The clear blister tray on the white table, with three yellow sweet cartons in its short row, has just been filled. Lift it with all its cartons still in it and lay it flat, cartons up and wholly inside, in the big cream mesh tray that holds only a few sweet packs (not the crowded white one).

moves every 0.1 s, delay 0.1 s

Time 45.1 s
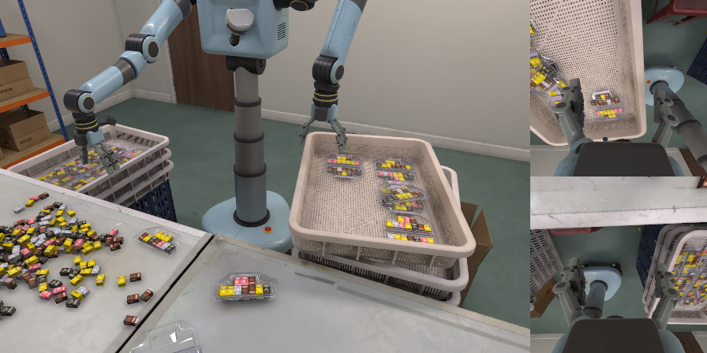C532 R361647503500600500409500541104e393566572 L542620482500600499409500541104e565494516

hold
R498494496498500501500 L500497499500501500500
R496484490495500502500 L499493497500503500500
R492472482492500503500 L498488494500505500500
R489461475489500505500 L497484491500507500500
R486455470487500506500 L496481489500508500500
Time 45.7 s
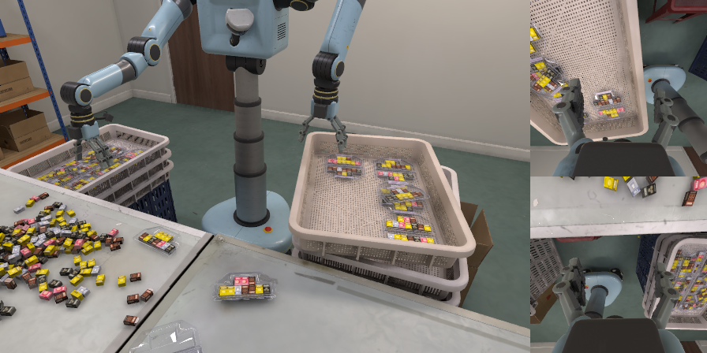C532 R359639497496600492409500542104e394569573 L541616480500600500411500546104e565493517

R487454469486500506500 L496481489500508500500
R486452469485500506500 L496481489500508500500
R486452469485500507500 L496481490500509500500
R486452469486500507500 L496480489500509500500
R487452469486500506500 L497480489500508500500
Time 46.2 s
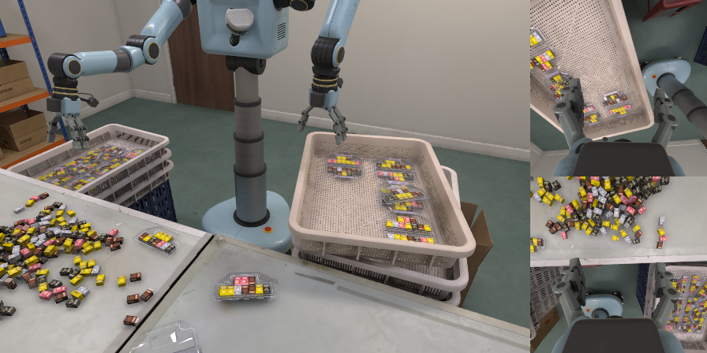C532 R351614481485593467409500542104e393567573 L539606474500600499419500559104e563487518

R487455471486500506500 L497482489500508500500
R488459473487500506500 L497483490500508500500
R490467479490500504500 L497487493500506500500
R494477486493500503500 L498491495500504500500
R496487493496500502500 L499495498
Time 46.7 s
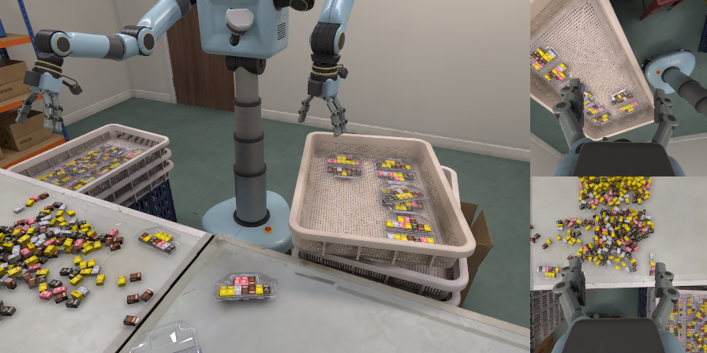C532 R345593467477583449409500542104e392559569 L538598469500600500428500569104e561483520

R499495497
hold
hold
hold
L501499500
L502498499499499501500
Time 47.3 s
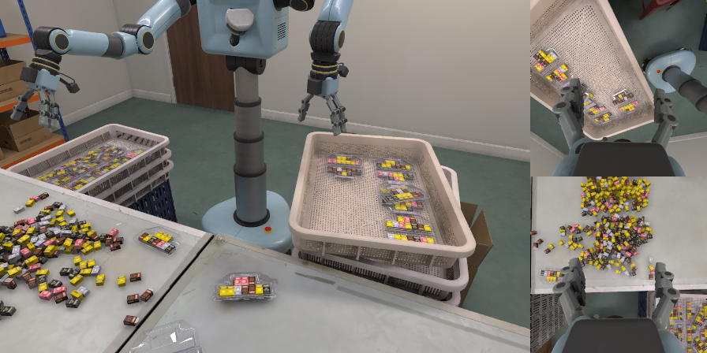C532 R345591466475581447409500542104e391558568 L537597469500600500428500570104e561483520

L504495496498498502500
L506492494498497503500
L509489492498496503500
L511486490497494504500
L514483488496493505500
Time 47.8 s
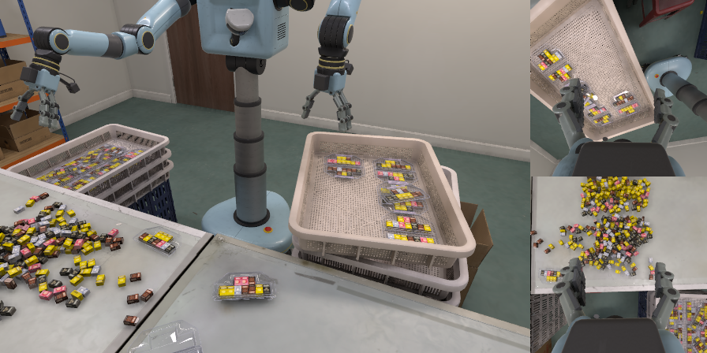C532 R345591466476581447409500542104e391558568 L540593466496600496425499566104e566483522

L517481486495492506500
L519481486494491508500
L521481486494490509500
L522480487495489510500
L523481487495489511500
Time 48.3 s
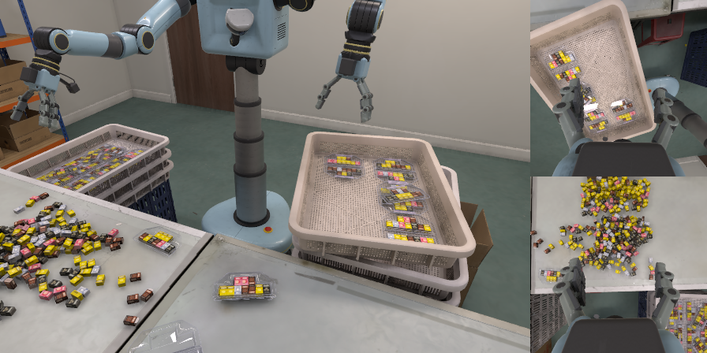C532 R345591466476581447409500542104e391558568 L550584458483597485416493553104e582486530

L524483488494488512500
L523486489495488513500
L521489490495488515500
L518493490496488516500
L514498491496488517500
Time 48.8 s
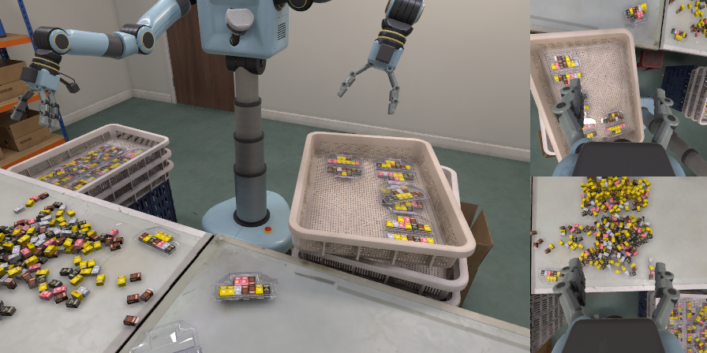C532 R345591466476581447409500542104e391558568 L562576452464589471410475535104e601501542

L509502491497489518500
L503506490497491518500e509558509
L499509487496494517500
L495514483494497514500
L492520479491499511500
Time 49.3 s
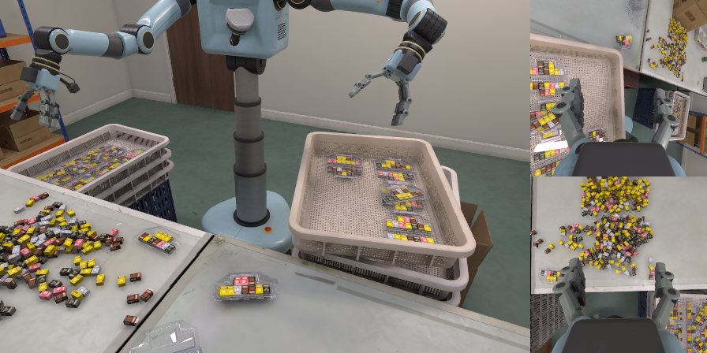C532 R345591466476581447409500542104e391558568 L565578447444572460417449524104e609530548

L487525475489502507500
L481530473488505502500
L472533471487507498500
L462535471486509495500
L450534473486511493500
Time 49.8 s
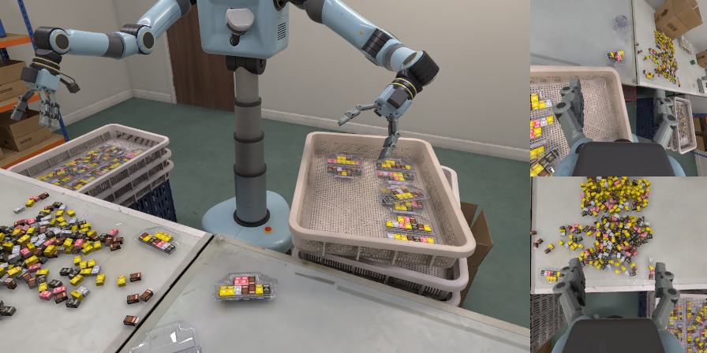C532 R345591466475581447409500542104e391558568 L555593433435559452424450541104e594561541

L437530475487513492500
L426524478488515491500
L417516482488517491500
L412509487488519490500
L409503492488520489500
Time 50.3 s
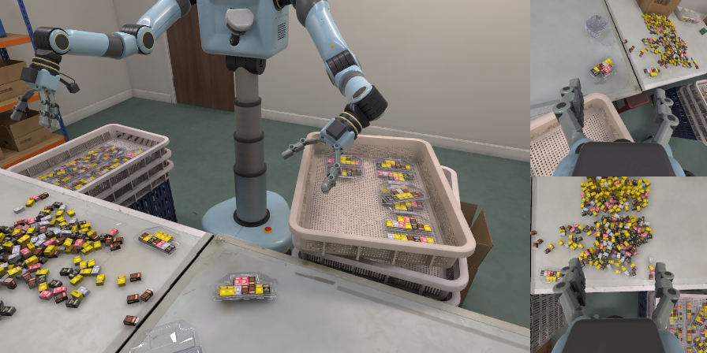C532 R345591466475581447409500542104e391558568 L517606422430558458435472570104e562574527

L409497497487521489500
L411493502486522488500
L415489507485523487500
L421486510485523487500
L428484513485523487500
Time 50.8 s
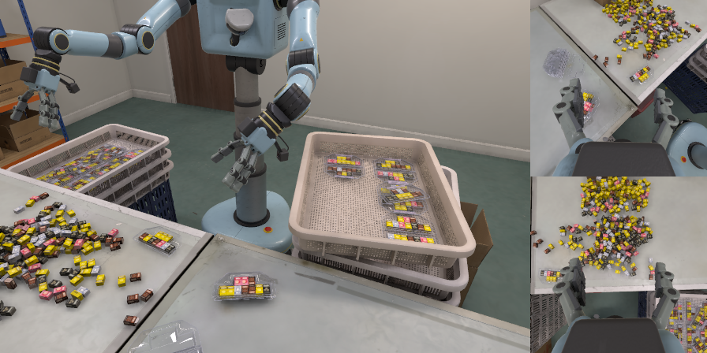C532 R345591466475581447409500542104e391558568 L471604422429564472466503594104e530569517

L436484515486522487500
L444484516486521488500
L452485515487519489500
L460486515489517490500
L468488513491514492500
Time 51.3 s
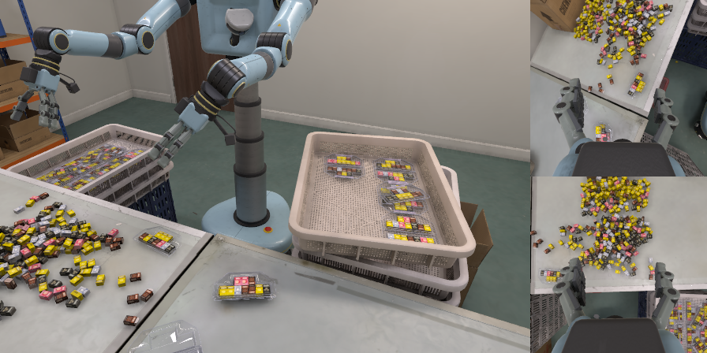C532 R345591466475581447409500542104e391558568 L440596430435573481507531595104e507556515

L476490511492511494500
L483492508494508496500
L490495505497505497500
hold
hold
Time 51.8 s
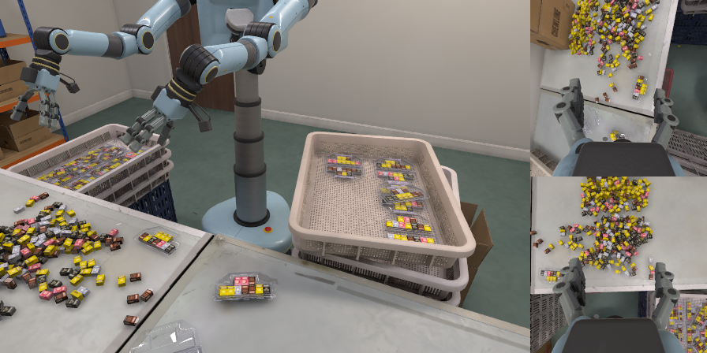C532 R345591466475581447409500542104e391558568 L430593434439577483525539588104e499550516

L501500501
hold
hold
hold
hold
Re500504500 Le500507500
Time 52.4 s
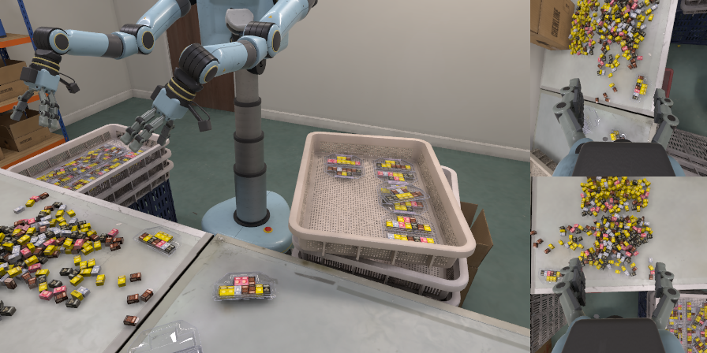C532 R345591466476581447409500542104e391558568 L430593434439577483525539589104e499550516

R500498500
Re500508499 L500499500e500511500
Le500510500
Re500512499 L501500501500500500500e499515500
Re499510499 Le500513499
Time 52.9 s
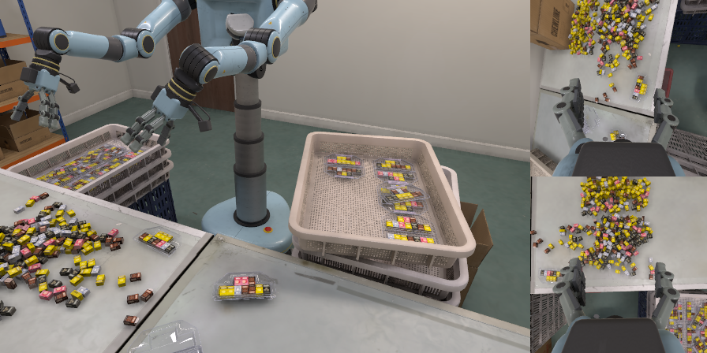C532 R345591466476581447409500542104e391561568 L430593434439577483525539589104e499554516

Re499511498 Le500513499
Re499511498 Le499513498
Re499512497 L500498501e499514498
Re499514497 Le498515497
Re498514496 Le499515497
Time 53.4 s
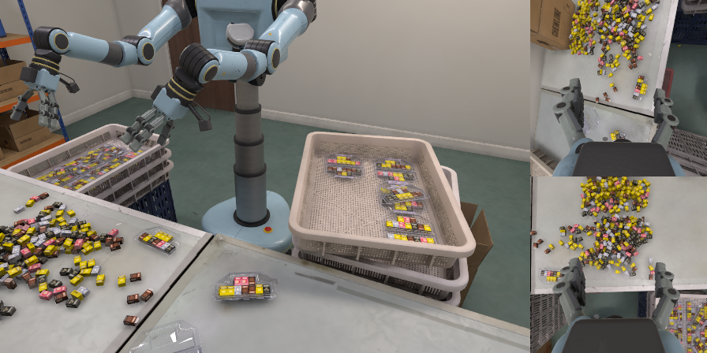C532 R345591466475581447409500542104e390567566 L430592434439577483525539588104e498561515

Re498514496 Le499515497
Re498514496 Le498515496
R500498501e498514495 Le498515496
Re498513495 Le498514496
Re498512495 Le498513496
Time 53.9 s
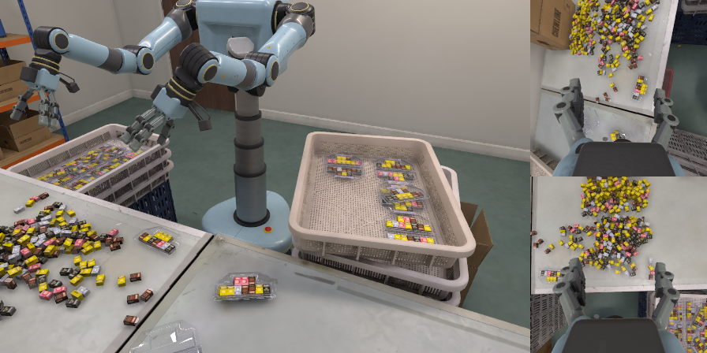C532 R345591466475581447409500542104e389574564 L430592434439577483525539588104e497570514

Re498512495 Le498513496
Re498512495 Le498513495
Re498512495 Le498513495
Re498512495 Le498512495
R501499500e498511495 Le498512495
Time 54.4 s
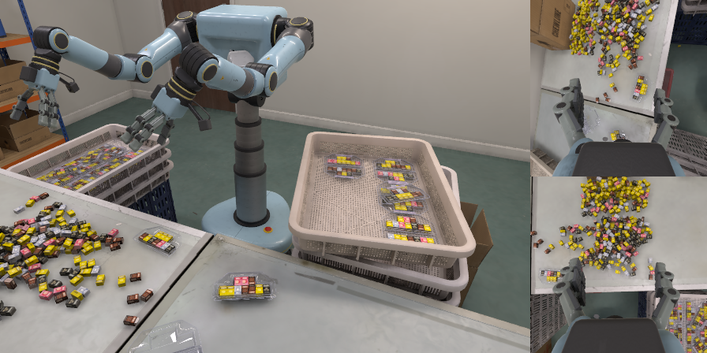C532 R345591466475581447409500542104e388581561 L430592434439577483525539588104e496577511

Re498511494 L500499500e498511495
Re498511494 Le498511495
R500500500e497511495 Le498511495
Re497510495 Le498511495
Re498509495 Le498510496
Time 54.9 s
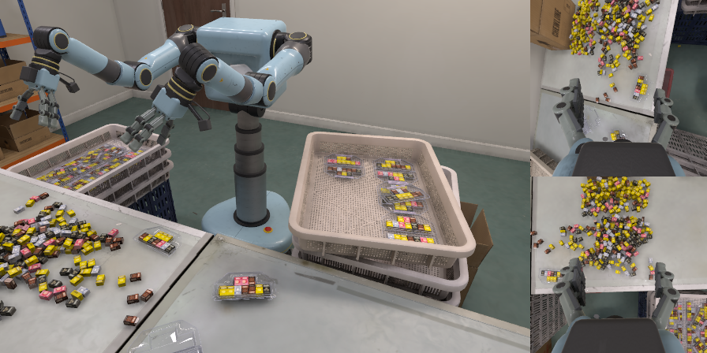C532 R345591466476581447409500542104e387586558 L430592434439577483525539589104e495584509

Re498508496 Le499508496
Re498506497 Le499506497
R500500501e499506497 L500501501e499506497
Re499506498 Le500506497
R500501500
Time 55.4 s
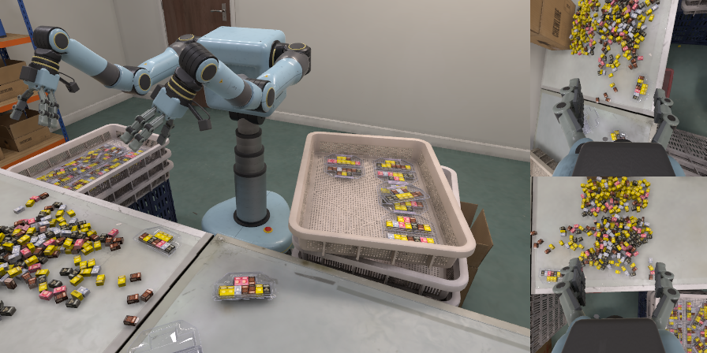C532 R345591466475581447409500542104e386590556 L430592434439577483525539589104e494588507

Re499504498 Le499503498
L501499500
hold
hold
hold
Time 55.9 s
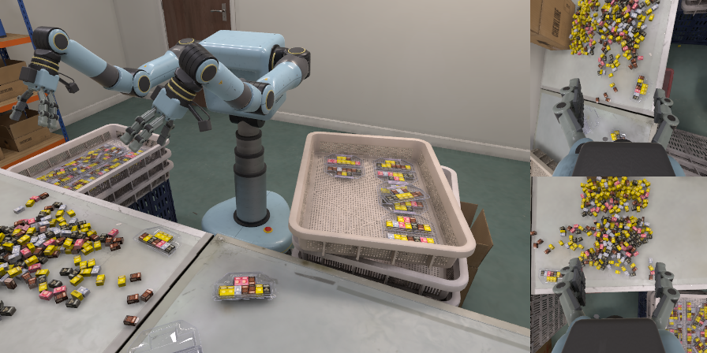C532 R345591466475581447409500542104e385591555 L430592434439577483525539588104e494589506

L500501501
hold
hold
hold
R500502501e500504499 L500501500e500502499
R500506500e499509499 L500506500e499507499
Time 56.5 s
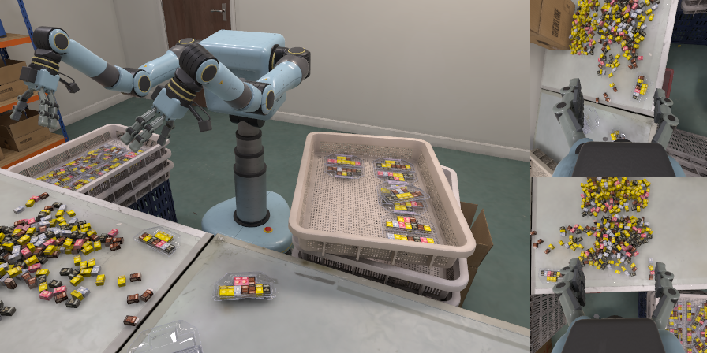C532 R345591466475581447409500542104e386591555 L430593434439577483525539588104e494589506

R500512500e499515498 L500512500e499515498
R500517500e499521497 L500517500e499521497
R500523500e499527497 L500523500e498527497
R500527499e499530497 L500528500501500500500e498531497
R500525500e498528496 L500525500e498529496
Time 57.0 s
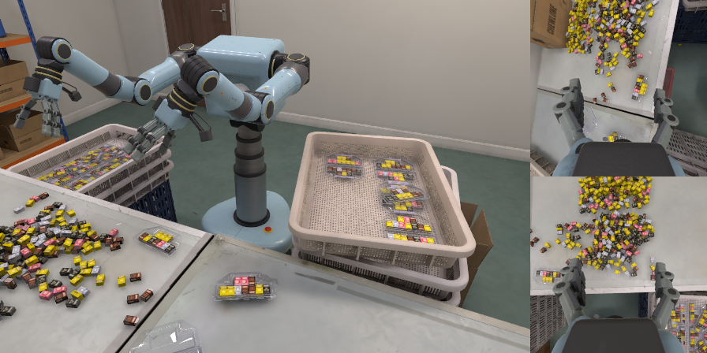C532 R345599466475581447409500542104e385600554 L430600434439577483525539588104e493598505

R500522500e498526496 L500521500e498527496
R500520501e498524496 L500518501e498525496
R500518501e498522496 L500517501e498523496
R500517500501500500500e498521496 L500517500e498523496
R500519500e498524495 L500519500e498525495
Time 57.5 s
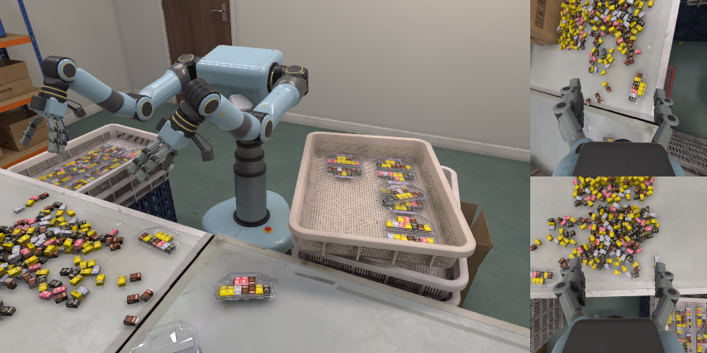C532 R344611466476581447409500542104e384615553 L430612434439577484525539589104e493613503

R501522500e498528495 L500522500e498529495
R500522500e498529495 L500523501e498529495
R500521501e498528496 L501522501e498529496
R500520501e497526496 L501520501e498526496
R500519500e498525496 L500519500e498524495
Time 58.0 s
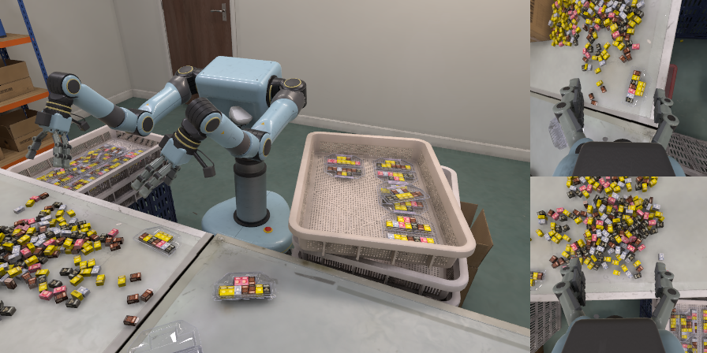C532 R344622465476582448409500542104e383628550 L430623434439577484525539589104e491628501

R500519500e498525495 L500519500e497524495
R501519501e497526495 L500519501e497526495
R501520501e497527495 L500520501e497527495
R500519500e497526495 L500519501e497526495
R500519500e497526495 L500519501e497526495
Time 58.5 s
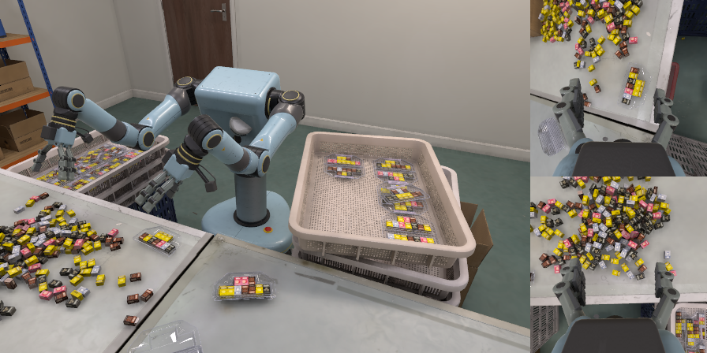C532 R344633466476582448409500542104e382642548 L430634434439577484525539589104e490642498

R500518501e497526495 L501518501e497526495
R501516502499500500500e497525494 L501517501e497525494
R501512501e497522493 L501512501e497521493
R501506501e498513495 L500505501499500500500e497513495
R500500501 L500500502
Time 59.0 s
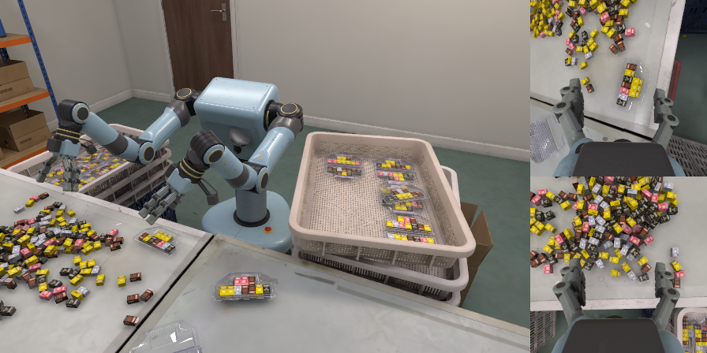C532 R345642466476581447409500542104e381655545 L430643434439577484525539589104e489655495

L500497502
R500500501
hold
hold
R501499501 L500504500502502499491
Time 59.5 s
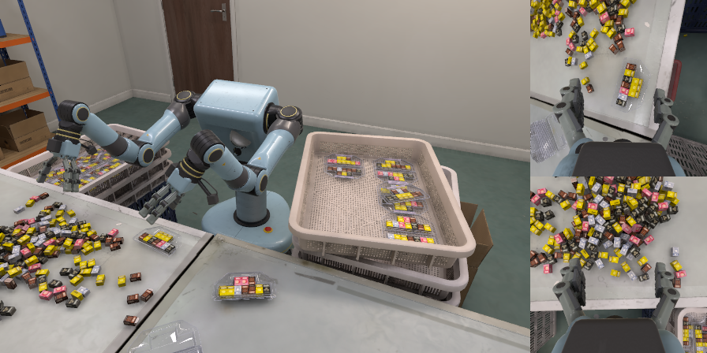C532 R345642466476581447409500542104e380656544 L430643434439577483525539588104e488656495

L500509500505503497500
L499514499508505496500
L499517500510507495500
L500519500511507494500
L499519500511507493500
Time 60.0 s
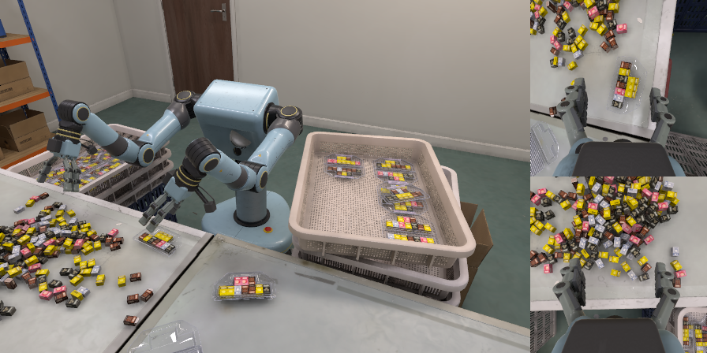C532 R345642466476581447409500542104e380656544 L429649434442582496533528590095e489651494

L498522500510507494500
L496524502508506495500
L496523503505503497500
L496518503502501498500
L497513502501501499500
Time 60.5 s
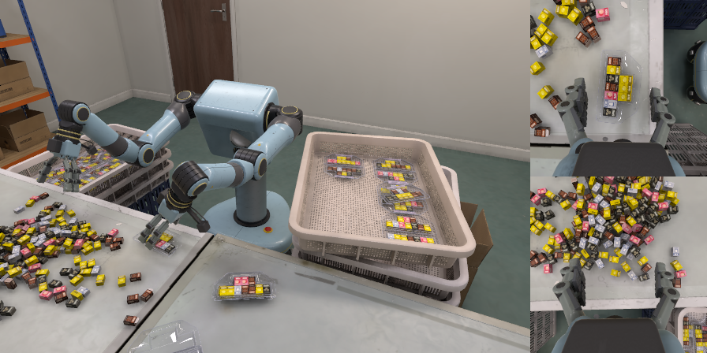C532 R345642466476581447409500542104e380656544 L428661434451586516545509589095e488640493

L498509501
L499504501
hold
hold
hold
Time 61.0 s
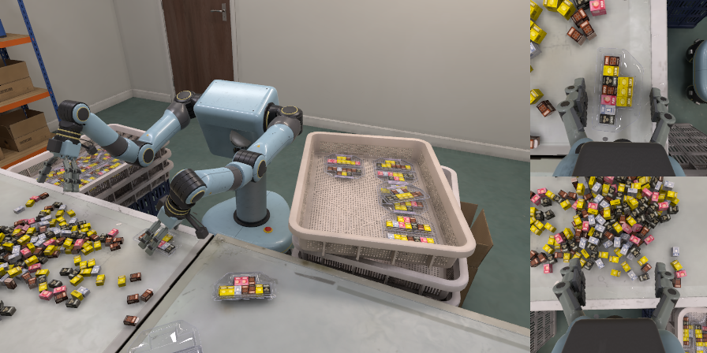C532 R345642466476581447409500542104e380656544 L427665435452586517546508588095e487641493

hold
hold
hold
L500498501
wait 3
L500500500500500500475
L500500499
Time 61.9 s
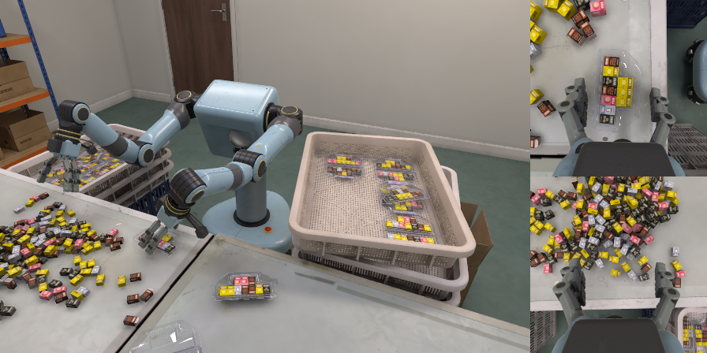C532 R345642466476581447409500542104e380656544 L427665435452586517546508588095e487641493

hold
hold
hold
hold
L500500501500500500493
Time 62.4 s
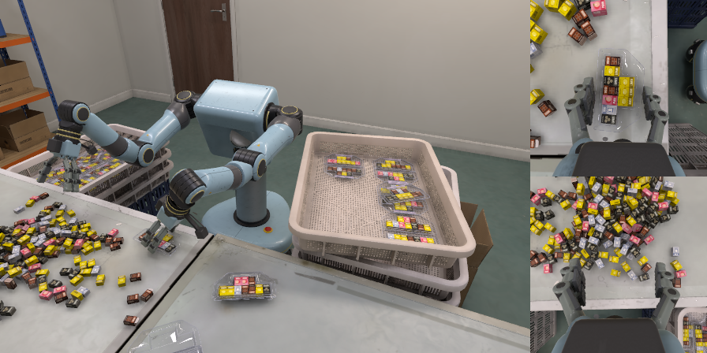C532 R345642466476581447409500542104e380656544 L427665435452586517546508588075e487640493

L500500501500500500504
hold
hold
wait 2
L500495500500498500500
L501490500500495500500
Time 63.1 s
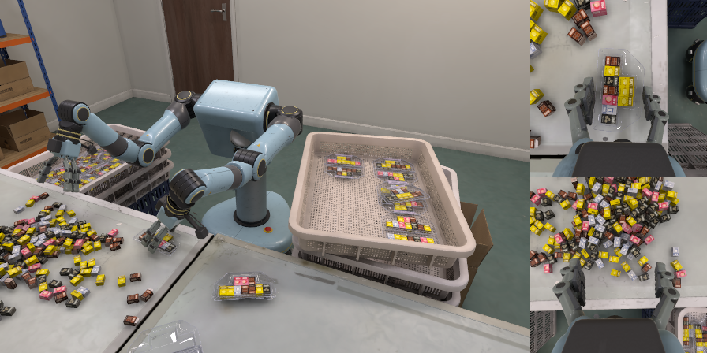C532 R345642466476581447409500542104e380656544 L427665435452586517546508588075e487640493

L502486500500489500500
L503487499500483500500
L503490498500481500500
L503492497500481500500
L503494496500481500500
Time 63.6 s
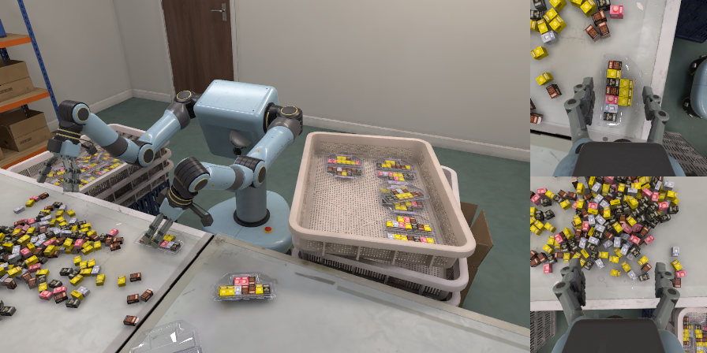C532 R345642466476581447409500542104e380656544 L428659434450586506525508597076e487648494

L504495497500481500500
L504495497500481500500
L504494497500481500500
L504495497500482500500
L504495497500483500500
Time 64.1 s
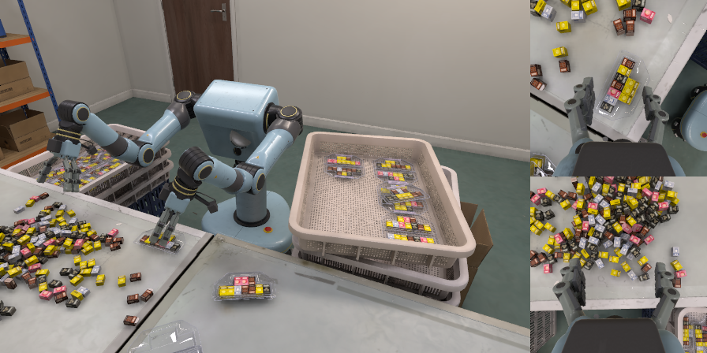C532 R345642466476581447409500542104e380656544 L430657432451586488490508599076e486655496

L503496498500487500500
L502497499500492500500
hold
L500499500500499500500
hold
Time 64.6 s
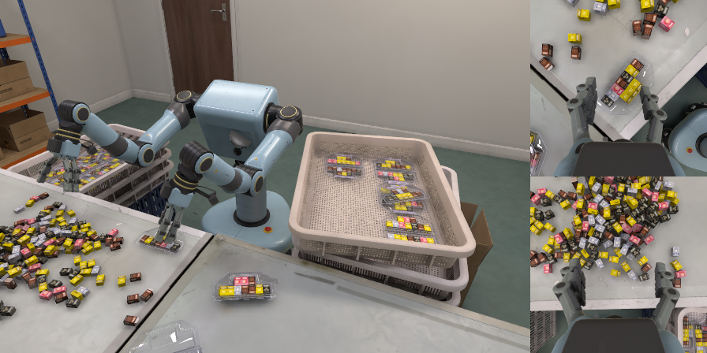C532 R345642466476581447409500542104e380656544 L431655431454586479470508595070e485658497

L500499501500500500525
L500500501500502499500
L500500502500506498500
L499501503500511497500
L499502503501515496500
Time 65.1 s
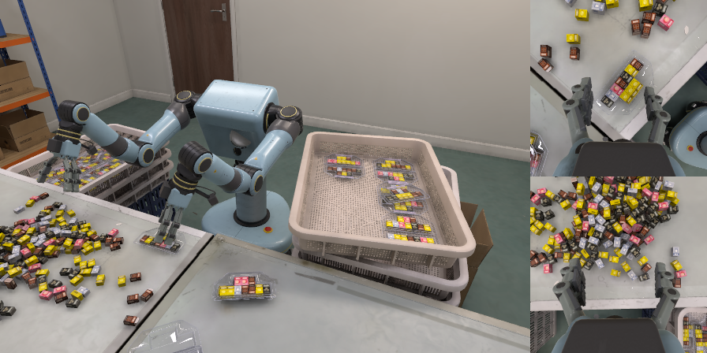C532 R345642466476581447409500542104e380656544 L431655431454587480474508596087e485657497

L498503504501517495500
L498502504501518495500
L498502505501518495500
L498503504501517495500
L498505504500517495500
